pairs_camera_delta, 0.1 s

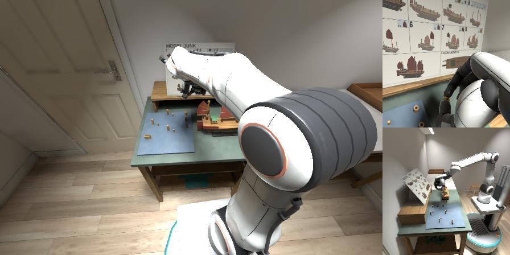R -6 -179 756, -18 50 84, 67 -57 48, 0, tips 25 51 154, 26 81 157, 9 63 94, -14 59 85, -30 56 76. Base. Head -8 47. Camera 648, 0 -68 -73

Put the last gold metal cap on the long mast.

position x=+24 y=-14 z=-36 rotation rx=+0.0 ry=-6.3 rz=-6.4 thumb thumb_x=+0 thumb_y=+3 thumb_z=+0 index index_x=+0 index_y=-2 index_z=-1 middle middle_x=+0 middle_y=+0 middle_z=+0 ring ring_x=+0 ring_y=+0 ring_z=+0 little little_x=+1 little_y=+0 little_z=+0 | base forward=+0 left=+0 turn_left=+0.0
